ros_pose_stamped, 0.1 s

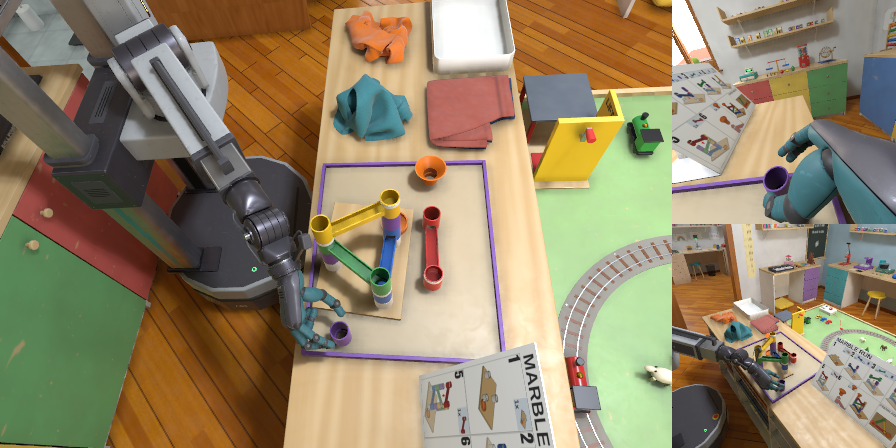R 478 -603 839, 72 -26 -64, -34 -94 0, 50, tips 15 15 122, 23 80 123, 6 80 123, -9 32 78, -18 32 70. Base. Camera 607 -832 1662, -13 48 -87, 99 3 -14
pose: {position: {x: 0.4781, y: -0.6026, z: 0.8391}, orientation: {x: 0.893, y: -0.159, z: 0.416, w: 0.072}}
gripper: {position: 0.0503}
thumb: {thumb_x: 0.0147, thumb_y: 0.0147, thumb_z: 0.1220}
index: {index_x: 0.0233, index_y: 0.0795, index_z: 0.1232}
middle: {middle_x: 0.0064, middle_y: 0.0805, middle_z: 0.1228}
ring: {ring_x: -0.0091, ring_y: 0.0316, ring_z: 0.0785}
little: {little_x: -0.0182, little_y: 0.0323, little_z: 0.0702}
base: {forward: 0.0000, left: 0.0000, turn_left: 0.000}

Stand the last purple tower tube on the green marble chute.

pose: {position: {x: 0.4842, y: -0.6050, z: 0.8220}, orientation: {x: 0.893, y: -0.159, z: 0.416, w: 0.072}}
gripper: {position: 0.0501}
thumb: {thumb_x: 0.0147, thumb_y: 0.0141, thumb_z: 0.1220}
index: {index_x: 0.0233, index_y: 0.0797, index_z: 0.1232}
middle: {middle_x: 0.0063, middle_y: 0.0807, middle_z: 0.1225}
ring: {ring_x: -0.0092, ring_y: 0.0315, ring_z: 0.0777}
little: {little_x: -0.0178, little_y: 0.0326, little_z: 0.0710}
